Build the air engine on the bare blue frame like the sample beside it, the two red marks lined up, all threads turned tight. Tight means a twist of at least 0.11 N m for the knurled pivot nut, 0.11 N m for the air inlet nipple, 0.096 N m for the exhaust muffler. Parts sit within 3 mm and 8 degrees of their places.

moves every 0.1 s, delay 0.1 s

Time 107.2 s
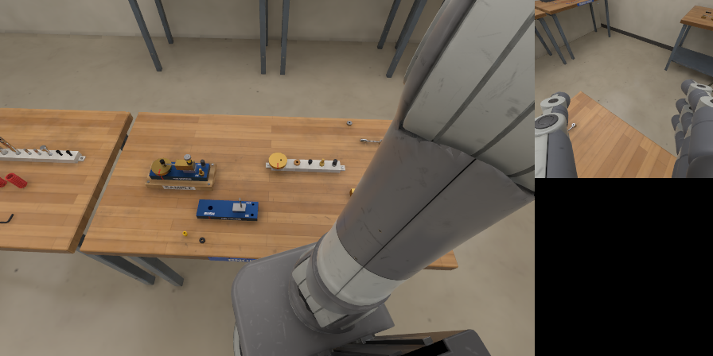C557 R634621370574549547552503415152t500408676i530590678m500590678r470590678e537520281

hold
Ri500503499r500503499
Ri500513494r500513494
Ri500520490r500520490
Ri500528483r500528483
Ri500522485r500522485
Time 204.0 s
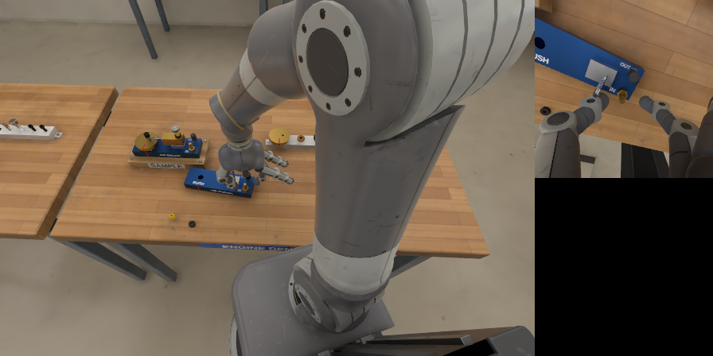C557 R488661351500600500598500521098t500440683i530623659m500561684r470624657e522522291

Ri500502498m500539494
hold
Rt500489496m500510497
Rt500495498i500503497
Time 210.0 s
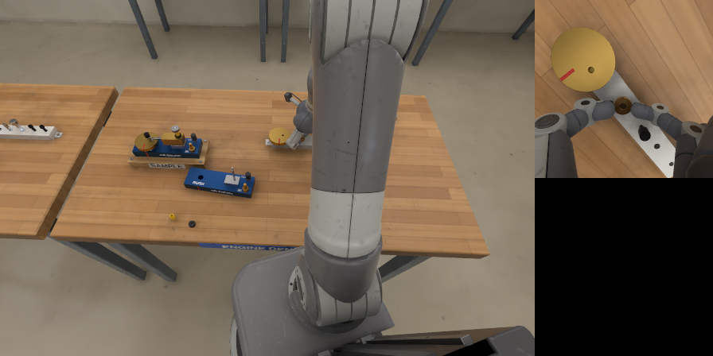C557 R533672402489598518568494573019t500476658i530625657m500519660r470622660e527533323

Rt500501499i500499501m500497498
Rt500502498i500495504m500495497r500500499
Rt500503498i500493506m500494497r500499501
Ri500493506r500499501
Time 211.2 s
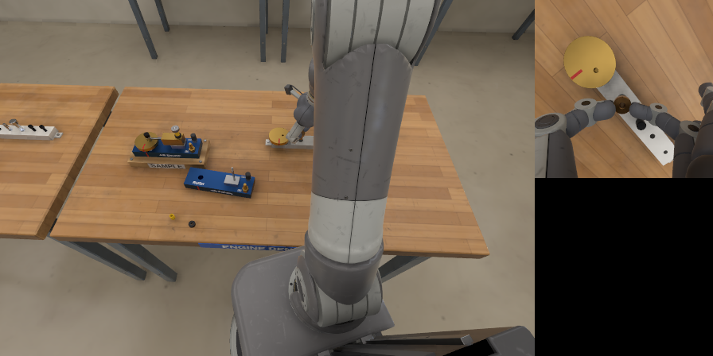C557 R531661402489598519568494573018t500477658i530607669m500517661r470614666e526529316

R475478495t500509496i500496503m500487494r500494504
R466480492i500495503m500487493r500492505
R460481490
R456484487500499500500t500510495i500495502m500485492r500494503
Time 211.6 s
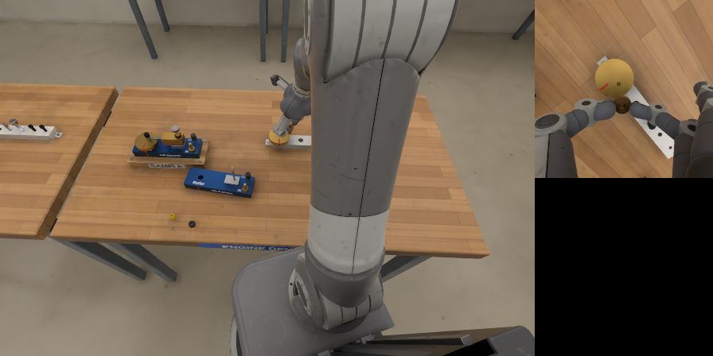C557 R518653399489598519568494573017t500477659i530603672m500518661r470607670e523526307

R456487485i500495502m500484491r500494503
R456488483t500511494i500495502r500493504
R456489481499499500500i500496502r500492504
R457490479
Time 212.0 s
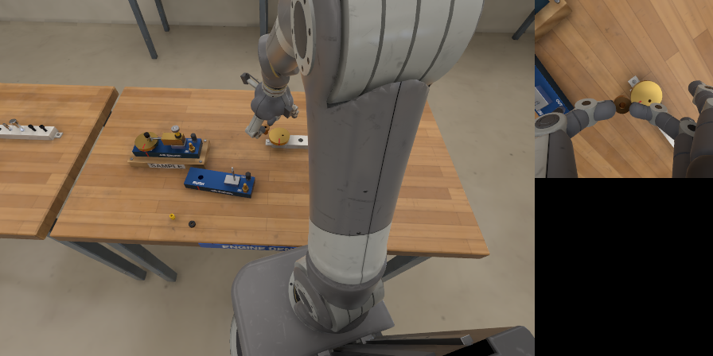C557 R498648391489598518567494574017t500477659i530597675m500518661r470599674e521523299

R458491478500499501500
R459493475500499501500
R460493474
R461494472500499500500
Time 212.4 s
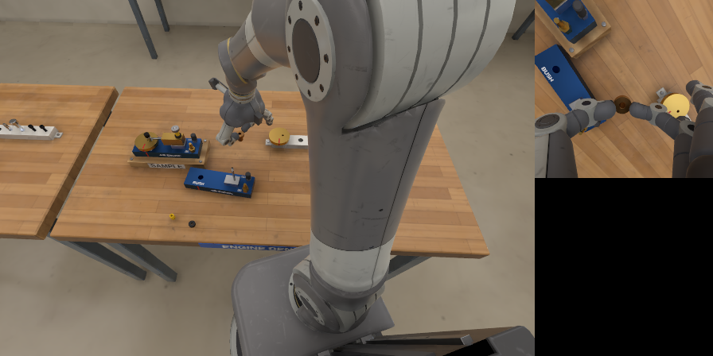C557 R479644380489598518567494574017t500477659i530596675m500518661r470596676e521522292

R463495470
R467496471499499500500
R471497473
R475499475500499501500
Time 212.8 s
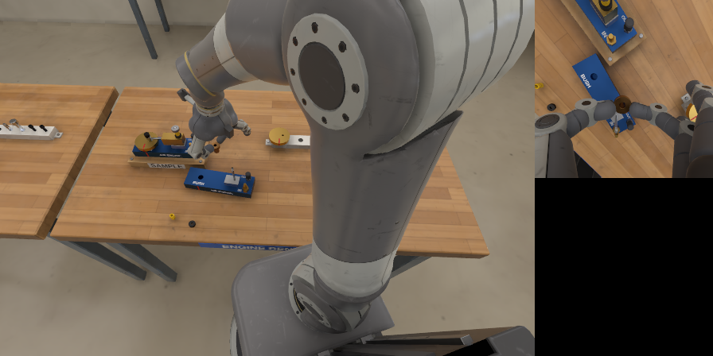C557 R463643366489598518566494575017t500477659i530596676m500518661r470596676e521521288

R480501478i500499501r500499501
R485503481
R489504486499499500500
R493502492
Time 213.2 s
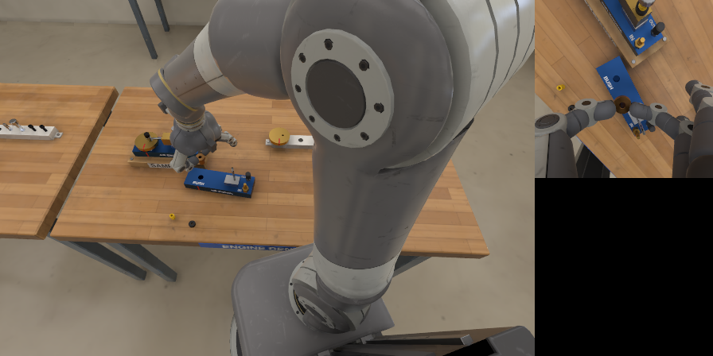C557 R457644359488598518565494576017t500477659i530595676m500518661r470595677e521521286

R498501498
hold
hold
hold
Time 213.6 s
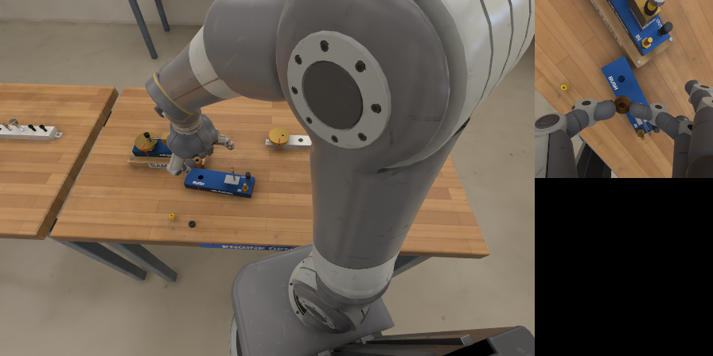C557 R456644358488598518565494576017t500477659i530595676m500518661r470595677e520521286

hold
R496509503506500497500
R492519505511500494500
R489526504512500492500
R490528504512500493500
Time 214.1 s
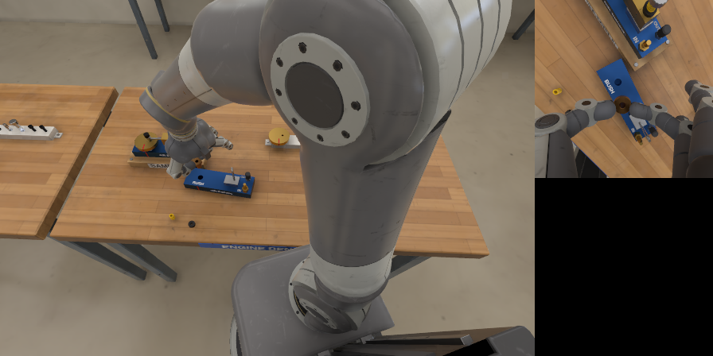C557 R454650360494596528564483575017t500477659i530595676m500518661r470595677e514523289

R493526504510499495500
R495523502507499497500
R497520501504500498500
R499516500502500499500
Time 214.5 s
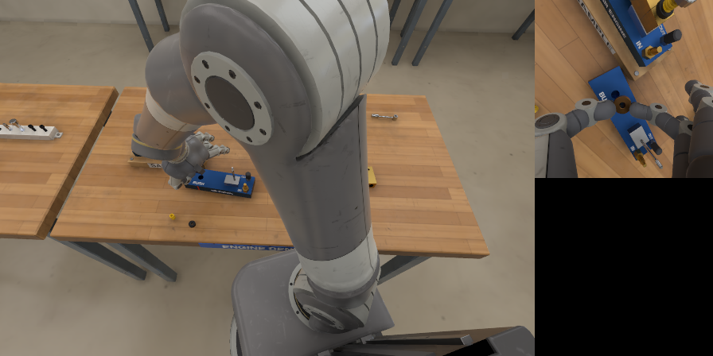C557 R451662362501592540562468572017t500477659i530595676m500518661r470595677e503526292

R500512500
R500508500
R500505500
R500504500
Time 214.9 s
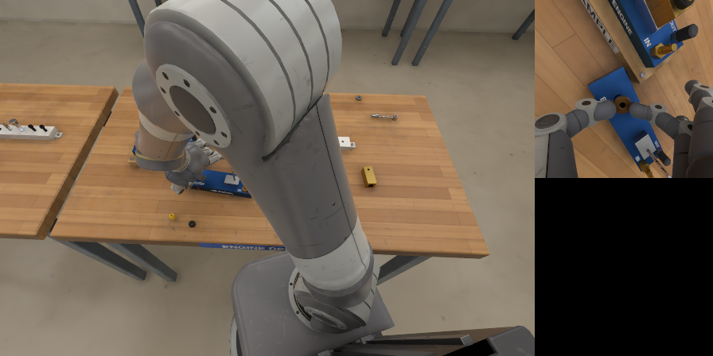C557 R451666362501592540562468572017t500477659i530595676m500518661r470595677e499527293

R500503500
R500502500
R499503499
hold
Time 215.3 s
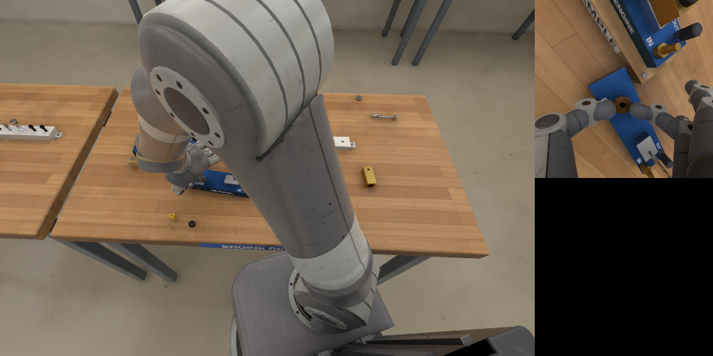C557 R451667362501591540562468572017t500477659i530595676m500517660r470595677e498528293

R499502500499500501500
R500501501497500503500
R501502502493500506500
R503501503490500508500
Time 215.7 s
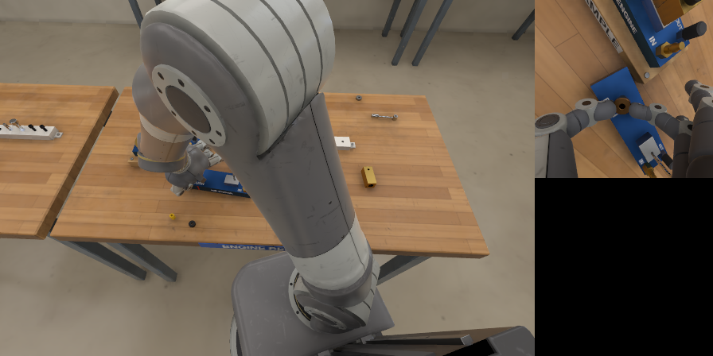C557 R451667361498593537563472573016t500477658i530595676m500517659r470595677e501527295

R503501505489500509500
R503502505489500509500e516500517
R502502505493500506500e509501511
Re503501505
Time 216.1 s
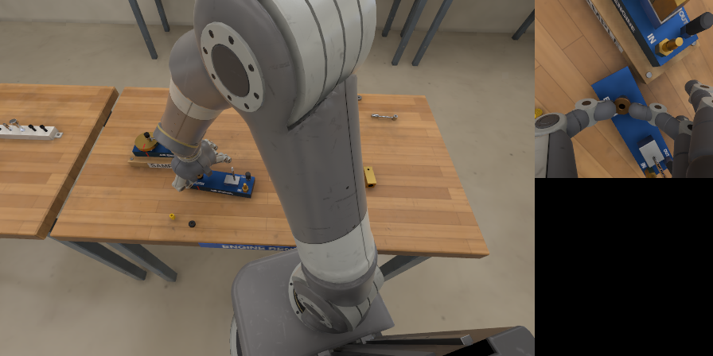C557 R452667363487596523565491575016t500477659i530595676m500517659r470595677e507527300

hold
hold
R500500500
R500497500499500500500m500486494
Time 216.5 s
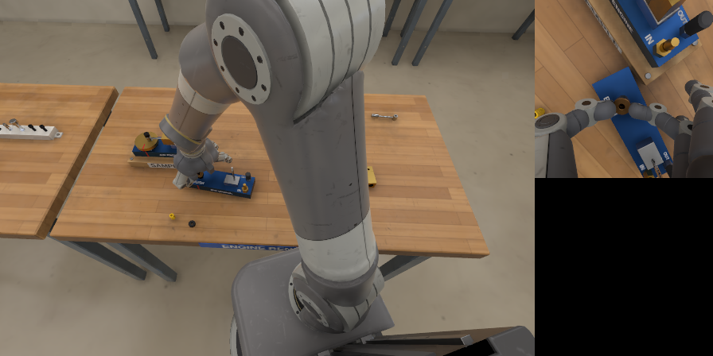C557 R452667363486596522565492575016t500477659i530595676m500516659r470595677e508526301

R500494500
R500491500
hold
R500498500
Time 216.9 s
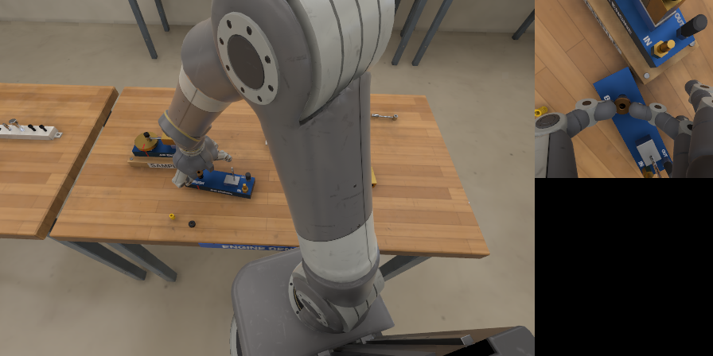C557 R452664363486597522565493576016t500478659i530595676m500517660r470595677e509526300

hold
hold
R499500500502500495500
R498501500504500490500
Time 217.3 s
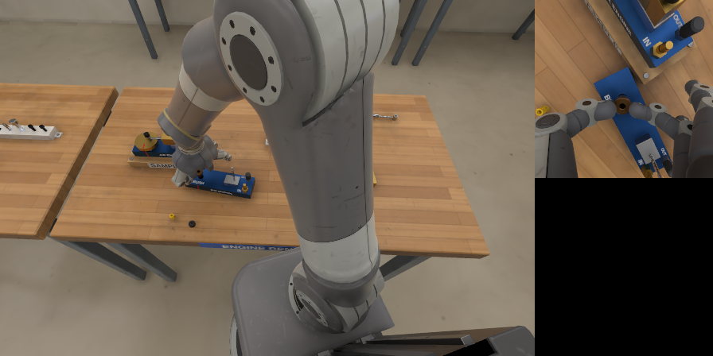C557 R452664363489597522565490575016t500478659i530595676m500517660r470595677e508526299

R496501499504501488500
R498502499504501488500
R499502501503500491500
R499504500502500495500
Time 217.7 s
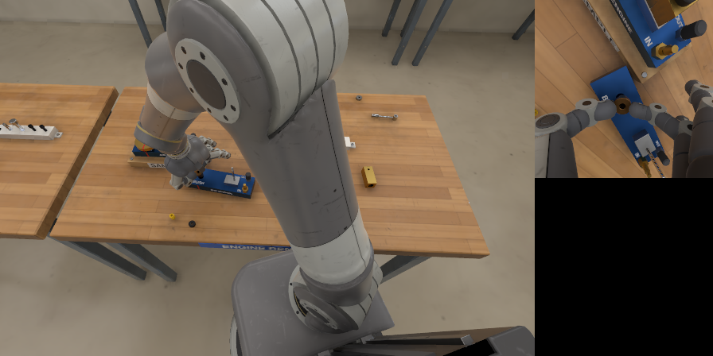C557 R451665363504596528563476574016t500478659i530595676m500517660r470595677e500528298

R499504500
R500503500
R500502500
R500503499
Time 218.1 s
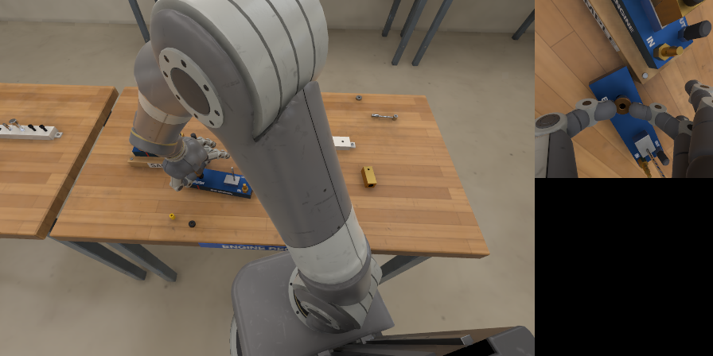C557 R451666363506596529562474574016t500478658i530595676m500517660r470595677e498529298

hold
R499503499
R499503499498500501500
R500503500497500503500
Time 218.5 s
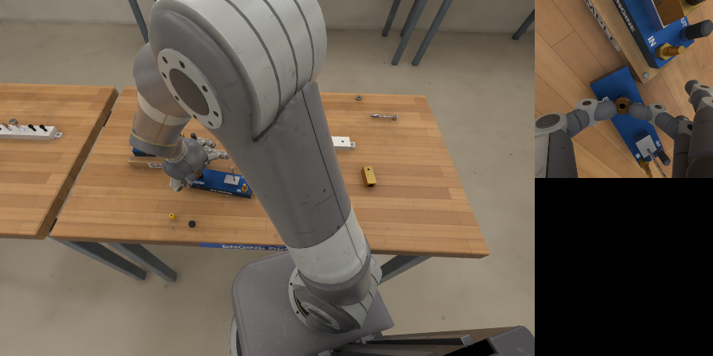C557 R451667363505596528563475574016t500478658i530595676m500517660r470595677e498529299

R502502502494500506500
R503501502490500508500
R503501504488500509500
R503501504489500509500
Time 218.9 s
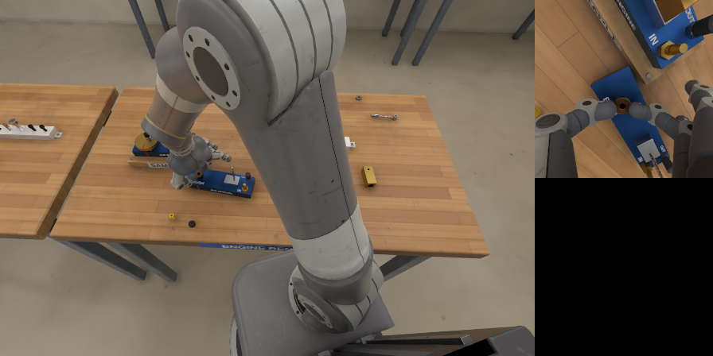C557 R451668363495599515565492576016t500478658i530595676m500517661r470595677e504529304

R502500503493500507500
hold
hold
hold
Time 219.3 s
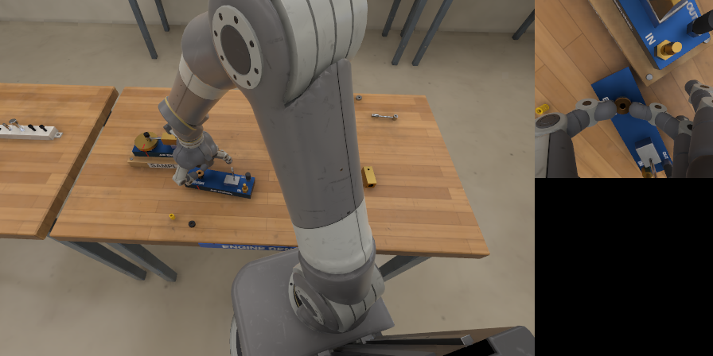C557 R452668364489599509565500576016t500478658i530595676m500517661r470595677e507529307

R501504500m500484491
R501508500
R500508500
R500505500t500508496m500488494
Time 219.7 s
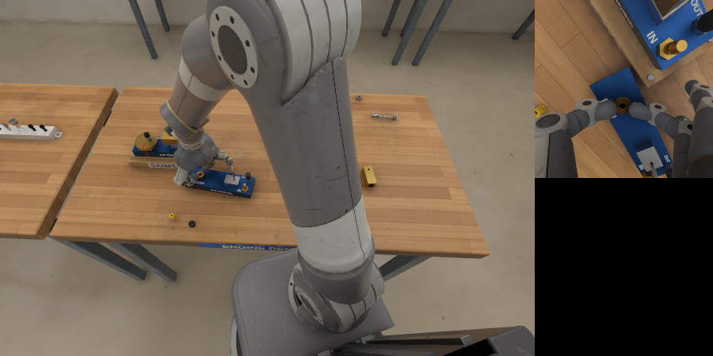C557 R452670364489599509565500576016t500478658i530595676m500517661r470595677e506530308

R501503500500499500500t500503498m500496498
R501501500t500499500m500501500
Rt500498500m500502500
R500499500500501500500t500496500m500504501
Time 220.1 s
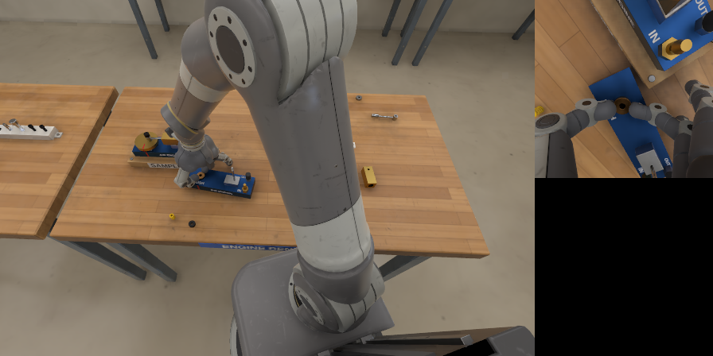C557 R452671364489599509564500577017t500477658i530595676m500517660r470595677e506530309

R500495500t500495500m500505500
R500490500t500494500i500515492m500508500r500515492
R500485500i500519489r500521488
R500483500t500498500i500519489r500520487
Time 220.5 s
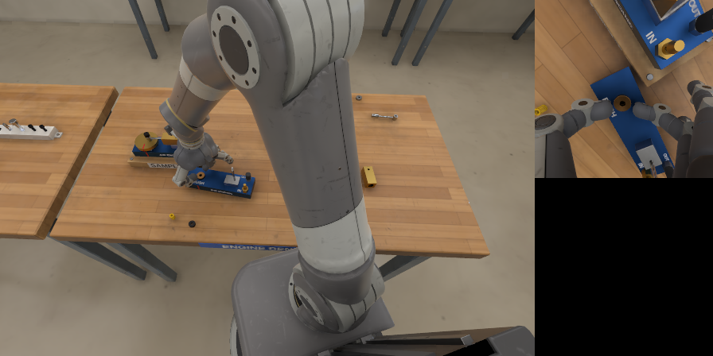C557 R452667364489599509565500576030t500472658i530606671m500525661r470607671e507529306

R500489500i500516489r500515488
Ri500512491r500509492
Rr500511491
R500500500i500504496m500500499
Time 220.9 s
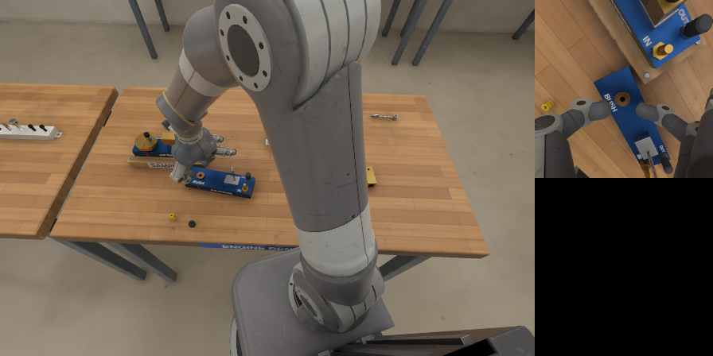C557 R452664364489599509565500576032t500471658i530622660m500526661r470620661e509528305

Ri500503497r500503497
Rt500493507i500503497m500508506
Rt500475518i500505496m500527518r500501499
Rt500452520m500549519r500503497
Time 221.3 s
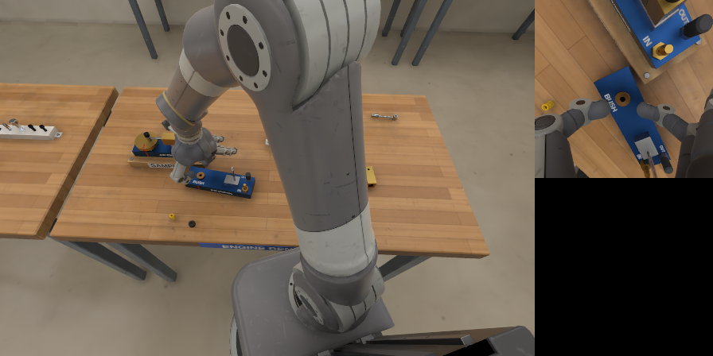C557 R452664364489599509565500576049t500464666i530622659m500536668r470618663e509528305

Rt500450512i500503497m500554510r500507494
Rt500462502r500505496
Rt500478497m500518497
Rt500488497r500503497
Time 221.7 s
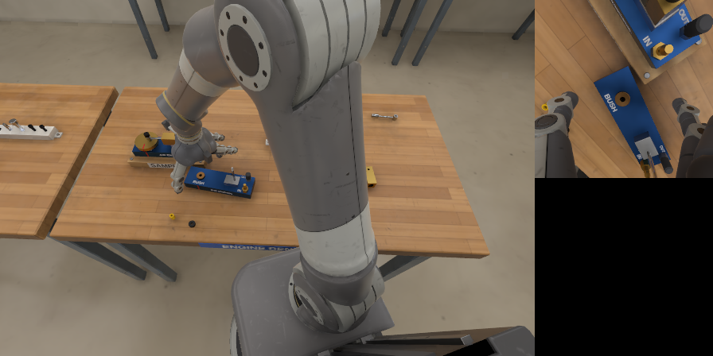C557 R452664364489599509565500576152t500411677i530625657m500589678r470623659e509528305

hold
R501499501t500502499m500496500
R505496506500499500500t500511499m500488500
R511492512500497500500m500488500
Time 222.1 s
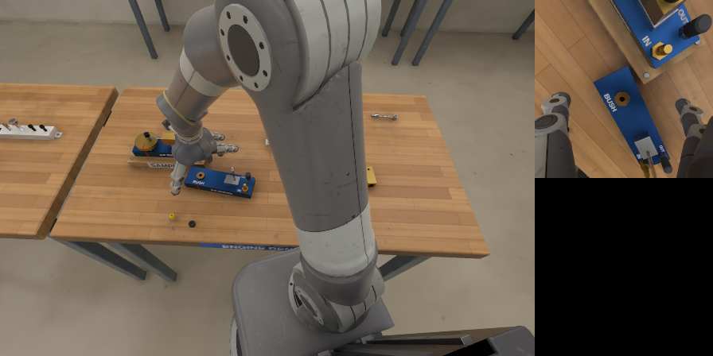C557 R453663365489599509564500577149t500413677i530625657m500585678r470624657e509528305

R516492516500496500500t500510499m500489499
R519494518500495501500t500508500m500489500
R521494521501494501500t500508500m500488500
R523494522501494500500t500507500m500488500
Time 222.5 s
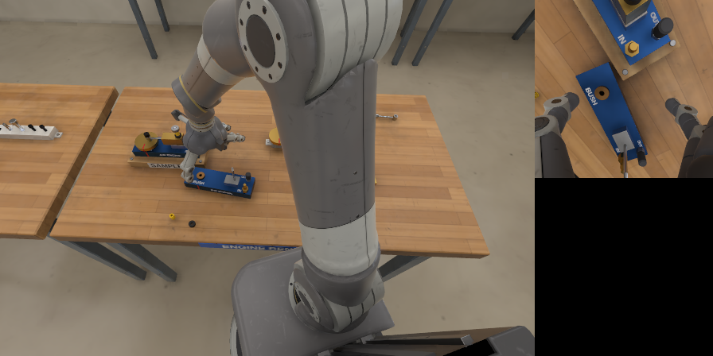C557 R462660374487599509557500582119t500425676i530625657m500568678r470624657e514527307

R525495522501494500500t500507500m500488500
R527496522501494501500t500507500m500488500
R528496521500494501500t500508500m500489500
R529496521500493500500t500509499m500495500
